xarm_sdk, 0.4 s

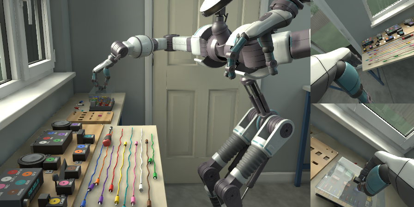R 654 -515 134, 0 0 -100, 97 -25 0, 9, tips 21 42 153, 29 71 155, 6 72 154. L 362 582 369, 0 0 -100, -100 0 0, 119, tips 22 14 152, 30 -130 154, 6 -130 154. Base. Camera 872 1303 487, -29 -93 -25, -96 30 0
right.set_servo_cartesian([654.5, -514.8, 133.6, -179.7, 0.0, 75.3])
right.set_gripper_position(64)
right.move_thumb(21.4, 42.3, 152.9)
right.move_index(29.3, 71.4, 154.9)
right.move_middle(6.4, 72.1, 154.4)
left.set_servo_cartesian([362.0, 581.8, 369.3, 179.9, -0.2, -90.2])
left.set_gripper_position(850)
left.move_thumb(21.5, 13.6, 151.9)
left.move_index(29.9, -129.7, 153.6)
left.move_middle(5.8, -130.2, 154.5)
base.move(0.0, 0.0, 0.0)

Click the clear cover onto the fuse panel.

right.set_servo_cartesian([654.9, -514.3, 109.7, -180.3, -0.5, 74.8])
right.set_gripper_position(0)
right.move_thumb(22.4, 53.2, 149.9)
right.move_index(29.2, 63.3, 151.8)
right.move_middle(6.4, 68.1, 152.4)
left.set_servo_cartesian([361.9, 581.9, 369.3, 179.9, -0.2, -90.2])
